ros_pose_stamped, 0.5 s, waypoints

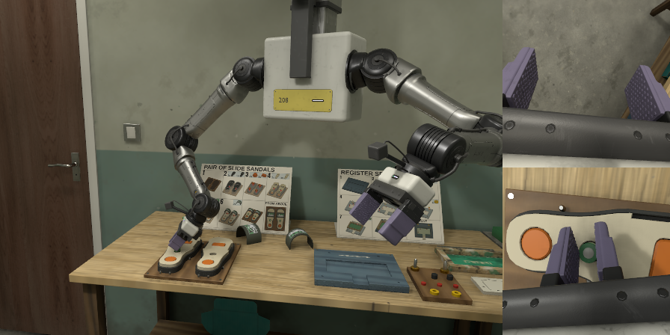R 330 -349 69, 39 -49 -78, -78 -63 0, 20. L 565 375 355, 45 -45 -77, -71 -71 0, 94. Base. Camera 1224 532 576, -83 -53 -19, -54 84 1
right_pose: {position: {x: 0.3296, y: -0.3487, z: 0.0691}, orientation: {x: 0.851, y: -0.407, z: 0.300, w: 0.144}}
right_gripper: {position: 0.0202}
left_pose: {position: {x: 0.5650, y: 0.3747, z: 0.3548}, orientation: {x: 0.869, y: -0.360, z: 0.314, w: 0.129}}
left_gripper: {position: 0.0940}
base: {forward: 0.0000, left: 0.0000, turn_left: 0.000}

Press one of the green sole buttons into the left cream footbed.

right_pose: {position: {x: 0.3298, y: -0.3479, z: 0.0623}, orientation: {x: 0.851, y: -0.407, z: 0.300, w: 0.143}}
right_gripper: {position: 0.0000}
left_pose: {position: {x: 0.5651, y: 0.3750, z: 0.3541}, orientation: {x: 0.869, y: -0.360, z: 0.313, w: 0.129}}
